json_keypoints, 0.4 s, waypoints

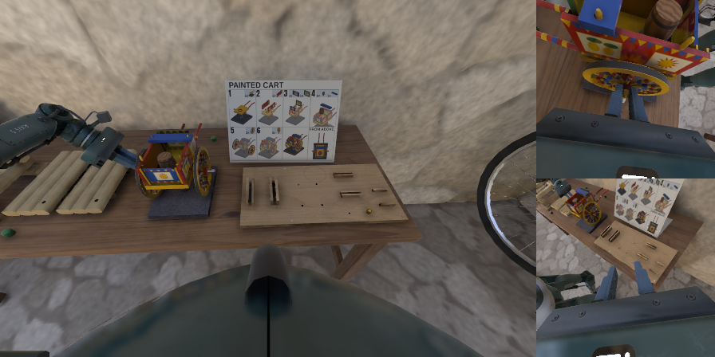R 325 -392 375, 50 58 -64, 76 -65 1, 30. L 549 395 118, 3 -64 -77, -100 -4 0, 12. Base. Head 0 48. Camera 108 0 545, 67 0 -74, 0 -100 0
{"right": {"points": [264.6, -461.8, 450.9, 306.0, -375.5, 374.3, 344.1, -407.8, 374.9]}, "left": {"points": [545.5, 472.2, 209.6, 532.5, 394.2, 117.8, 564.8, 395.6, 117.8]}, "base": [0.0, 0.0, 0.000], "head": [0.001, 0.837]}

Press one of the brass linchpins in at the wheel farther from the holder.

{"right": {"points": [264.8, -461.7, 450.8, 306.2, -375.4, 374.3, 344.4, -407.8, 374.8]}, "left": {"points": [544.9, 471.8, 203.7, 538.1, 394.2, 111.9, 558.1, 395.1, 111.8]}}
